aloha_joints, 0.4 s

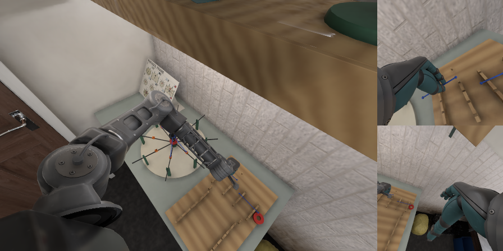R joints 111 36 -80 135 -99 99 -83, 362 -49 1301, 0 0 -100, 100 0 0, 96, tips 15 -12 123, 21 106 124, 4 106 125, -13 107 122. L joints 64 52 -106 102 20 -60 104, 513 266 862, 1 -1 -100, -94 -35 0, 0, tips 15 -38 125, 24 -53 126, 6 -53 126, -10 -41 61. Torso joints 483. Base. Camera 190 70 1642, 25 58 -78, 92 -40 0
[1.111, 0.905, -1.852, 1.774, 0.343, -1.043, 1.807, 0.00, 0.015, -0.038, 0.125, 0.024, -0.053, 0.126, 0.006, -0.053, 0.126, -0.010, -0.041, 0.061, 1.941, 0.623, -1.402, 2.355, -1.726, 1.730, -1.441, 1.00, 0.015, -0.012, 0.123, 0.021, 0.106, 0.124, 0.004, 0.106, 0.125, -0.013, 0.107, 0.122, 0.483, 0.000, 0.000, 0.000]

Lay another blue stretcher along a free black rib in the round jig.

[1.147, 1.233, -1.837, 2.133, 0.326, -1.129, 1.910, 0.00, 0.016, -0.045, 0.124, 0.023, -0.052, 0.125, 0.006, -0.050, 0.125, -0.010, -0.041, 0.061, 1.942, 0.623, -1.401, 2.355, -1.724, 1.731, -1.441, 1.00, 0.015, -0.012, 0.123, 0.021, 0.106, 0.124, 0.004, 0.106, 0.125, -0.013, 0.107, 0.122, 0.483, 0.000, 0.000, 0.000]
